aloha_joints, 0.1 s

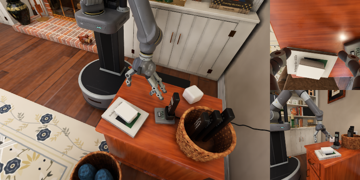R joints -54 40 4 101 -31 41 -22, 414 462 102, 18 -1 -98, 9 100 0, 108, tips 0 -67 176, 30 124 157, 0 65 178, -30 124 157. Torso joints 600. Camera 889 592 661, -61 -20 -76, -36 93 4
[-0.937, 0.700, 0.071, 1.767, -0.540, 0.716, -0.391, 0.71, 0.000, -0.067, 0.176, 0.030, 0.124, 0.157, 0.000, 0.065, 0.178, -0.030, 0.124, 0.157, 0.600]

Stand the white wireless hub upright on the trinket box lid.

[-0.992, 0.670, 0.104, 1.797, -0.568, 0.725, -0.415, 0.69, 0.000, -0.066, 0.176, 0.030, 0.124, 0.157, 0.000, 0.062, 0.178, -0.030, 0.124, 0.157, 0.600]
